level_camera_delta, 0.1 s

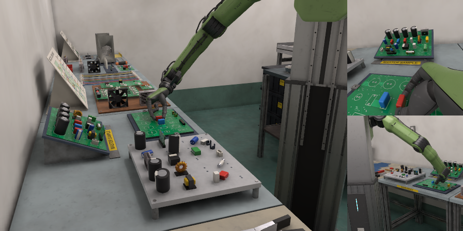R -71 423 1209, 17 75 -64, -95 -4 -30, 13, tips 17 27 125, 17 65 126, 7 45 63, -10 43 56. Base. Camera 414, -1 33 94, 100 2 0

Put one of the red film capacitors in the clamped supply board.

R500498500499500499504t500496500i501502500m500500500r500500500 B500500500
